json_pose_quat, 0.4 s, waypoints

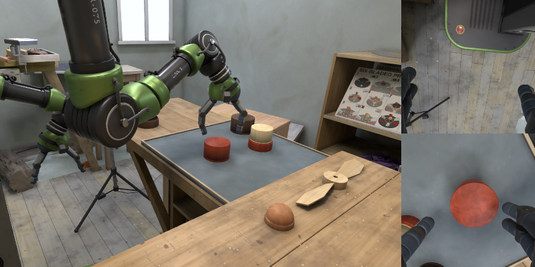R 482 -141 899, 0 -1 -100, -84 54 -1, 88, tips 0 -53 145, 12 52 146, -12 52 147. L 101 221 699, 0 0 -100, -100 0 0, 126, tips 0 75 145, 12 -74 147, -12 -74 147. Base. Camera -68 -714 1196, 59 72 -37, 78 -62 4
{"right": {"position": [0.482, -0.141, 0.899], "rotation": [0.000, -0.482, 0.876, -0.004], "gripper": 0.088, "thumb": [0.000, -0.053, 0.145], "index": [0.012, 0.052, 0.146], "middle": [-0.012, 0.052, 0.147]}, "left": {"position": [0.101, 0.221, 0.699], "rotation": [0.001, 0.707, -0.707, 0.001], "gripper": 0.126, "thumb": [0.000, 0.075, 0.145], "index": [0.012, -0.074, 0.147], "middle": [-0.012, -0.074, 0.147]}, "base": [0.000, 0.000, 0.000]}

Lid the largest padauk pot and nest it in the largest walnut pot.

{"right": {"position": [0.473, -0.139, 0.884], "rotation": [-0.002, -0.482, 0.876, -0.002], "thumb": [0.000, -0.054, 0.145]}}
